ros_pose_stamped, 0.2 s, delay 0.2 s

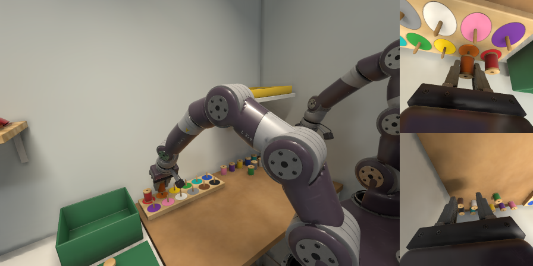R 361 -259 935, 35 -1 -94, -1 100 -1, 44. L 596 301 868, 56 1 -83, -1 100 0, 31. Base. Camera -58 519 1246, 81 -52 -25, -55 -83 -7
right_pose: {position: {x: 0.3610, y: -0.2592, z: 0.9346}, orientation: {x: -0.007, y: 0.984, z: -0.004, w: 0.177}}
right_gripper: {position: 0.0444}
left_pose: {position: {x: 0.5956, y: 0.3007, z: 0.8683}, orientation: {x: -0.003, y: 0.957, z: 0.003, w: 0.291}}
left_gripper: {position: 0.0311}
base: {forward: 0.0000, left: 0.0000, turn_left: 0.000}

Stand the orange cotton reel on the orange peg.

right_pose: {position: {x: 0.3612, y: -0.2592, z: 0.9345}, orientation: {x: -0.007, y: 0.984, z: -0.003, w: 0.177}}
left_pose: {position: {x: 0.5955, y: 0.3006, z: 0.8524}, orientation: {x: -0.003, y: 0.957, z: 0.004, w: 0.291}}
left_gripper: {position: 0.0291}
